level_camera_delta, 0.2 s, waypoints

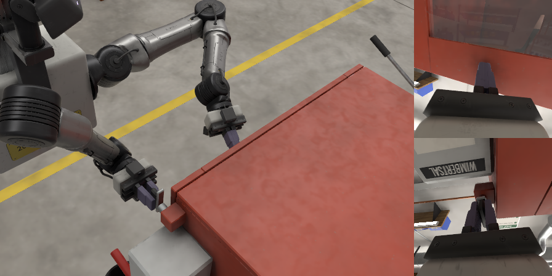R -60 831 565, 67 0 -74, 74 6 67, 12. L 136 821 735, 37 37 -86, 92 -1 39, 0. Base. Camera 2177, 6 73 68, 100 -8 0

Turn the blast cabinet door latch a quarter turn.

R501500499478500525488 L502503491501501501501 B500500500
